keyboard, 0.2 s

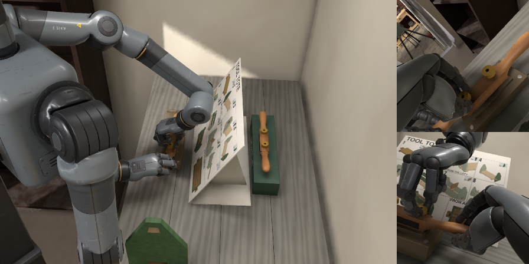R -100 998 894, 53 72 45, 83 -55 -8, 21, tips 17 28 124, 25 63 125, 6 66 125, -13 41 65. L -87 984 981, 0 100 0, 95 0 -31, 13, tips 17 -32 123, 25 -61 124, 6 -62 123, -14 -42 56. Base. Camera 1063, 0 69 73, 100 0 0

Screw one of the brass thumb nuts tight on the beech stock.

R> x2 L> d1 r1 q1 x1 thumb -1 13 4 index 0 -7 2 middle 0 -6 2
